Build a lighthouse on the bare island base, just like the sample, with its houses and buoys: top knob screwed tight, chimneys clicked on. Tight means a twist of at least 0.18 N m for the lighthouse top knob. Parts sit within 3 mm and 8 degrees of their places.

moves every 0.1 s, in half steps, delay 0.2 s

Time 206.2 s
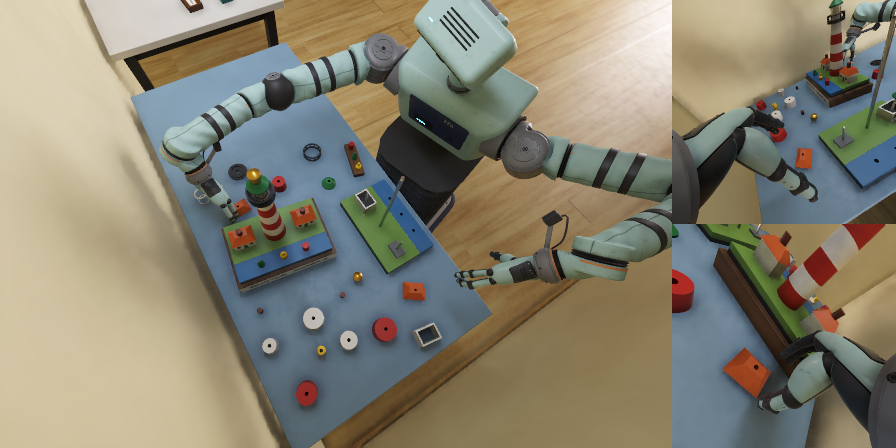C567 R435696343500600500561500421058t512504605i517575605m503575605e470655410 L586658293477590537585500552081t513510603i518411604m503410605e681619323

hold
hold
hold
hold
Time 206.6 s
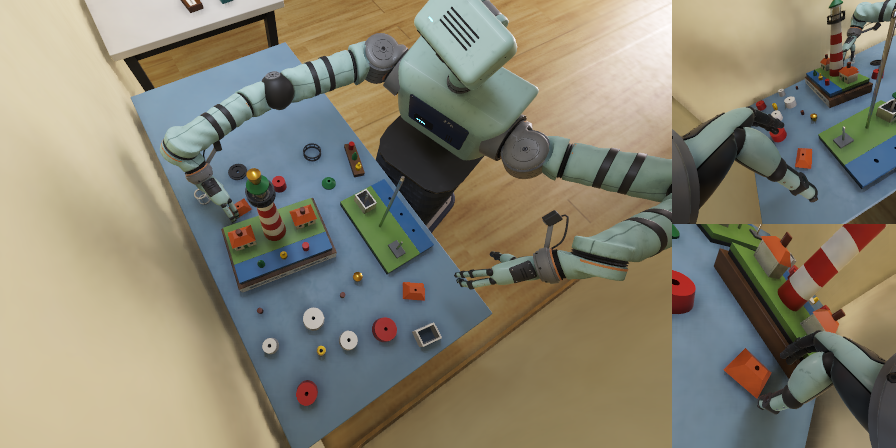C567 R436696343500600500561500421058t512504605i517575605m503575605e470655411 L586658293477590537585500552081t513510603i518411604m503410605e681619323

hold
Ri500501500m500499500
Rt500497500i499504500m500489497
Rt500491500i497509500m500471484
Rt500490500i496510500m501466469
Rt501490499i497509499m502475466
Rt500493498i498505498m501489476
Rt500496499i499503499
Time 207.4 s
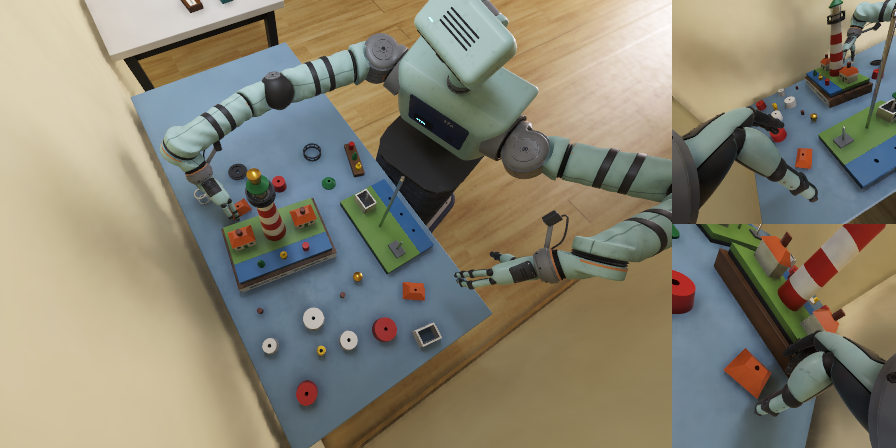C567 R436696343500600500561500421057t512495605i514585605m504542582e470655411 L586658293477590537585500552081t513510603i518411604m503410605e681619323

Rm500499495
Rm500500496
R505504503t500509500i500490499
R507514504t500512497i500488497
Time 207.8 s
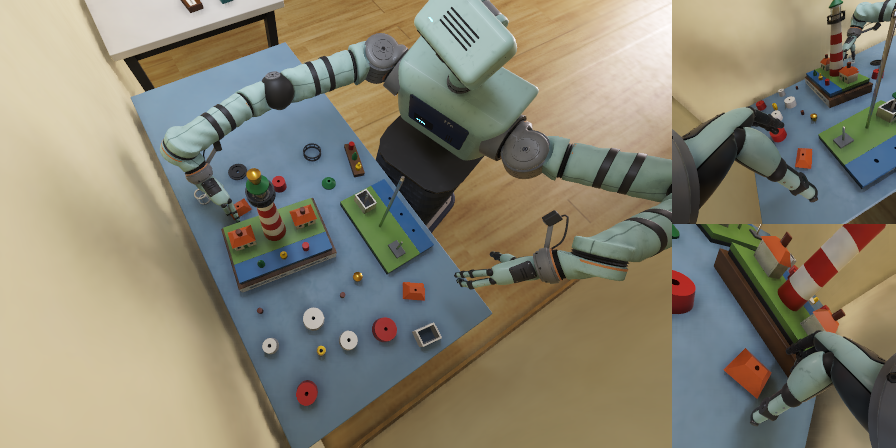C567 R436696343500600500561500421061t513489603i513589604m505536565e470655411 L586658293477590537585500552081t513510603i518411604m503410605e681619323

R505524508t500511495i500490498
R502534508t500506494i501487496
R502542508t500504494i502486497
R502550508t500503500i503485503
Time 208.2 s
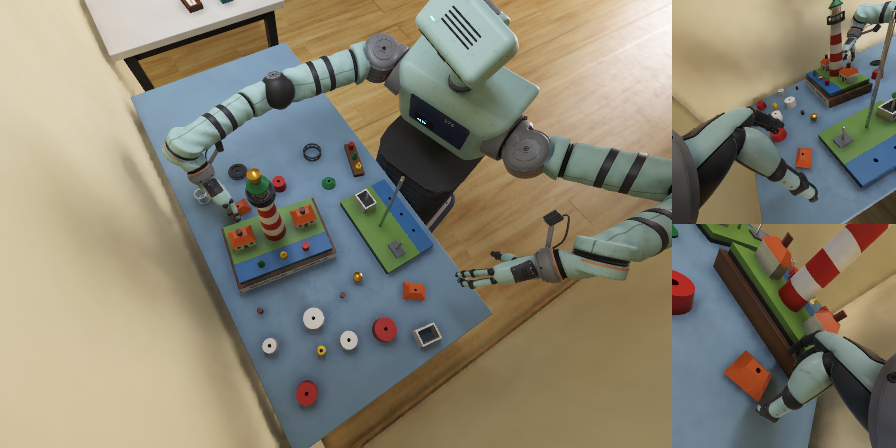C567 R437697343501600498561498421049t513501601i511588599m505536562e470657412 L586658294477590537585500552081t513510603i518411604m503410605e681619323

R502536504t500506499i502488500m501500497
R506518506t500507499i501492499
R509510508t500502494i500497494m500500501
R508508507t501506494i500495494
